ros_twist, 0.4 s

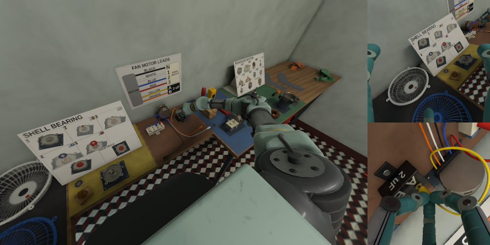R 658 -367 64, 66 33 -67, 61 28 74, 2, tips 0 -7 145, 8 5 145, -7 5 144. L 281 510 375, 80 -54 -25, -50 -84 21, 142, tips 0 82 147, 71 -41 147, -71 -41 147. Base. Head -33 48. Camera 88 -42 676, 57 -37 -74, -54 -84 0

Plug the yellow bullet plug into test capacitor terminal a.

right_twist: {linear: {x: -0.012, y: -0.004, z: -0.016}, angular: {x: 0.00, y: 0.00, z: 0.01}}
right_gripper: {position: 0.000}
right_thumb: {thumb_x: 0.000, thumb_y: 0.000, thumb_z: 0.000}
right_index: {index_x: 0.000, index_y: 0.000, index_z: 0.000}
right_middle: {middle_x: 0.000, middle_y: 0.000, middle_z: 0.000}
left_twist: {linear: {x: 0.001, y: 0.001, z: -0.001}, angular: {x: 0.00, y: 0.00, z: 0.00}}
left_gripper: {position: 0.142}
left_thumb: {thumb_x: 0.000, thumb_y: 0.000, thumb_z: 0.000}
left_index: {index_x: 0.000, index_y: 0.000, index_z: 0.000}
left_middle: {middle_x: 0.000, middle_y: 0.000, middle_z: 0.000}
cmd_vel: {linear: {x: 0.000, y: 0.000}, angular: {z: 0.000}}
head: {pan: 0.00, tilt: 0.00}
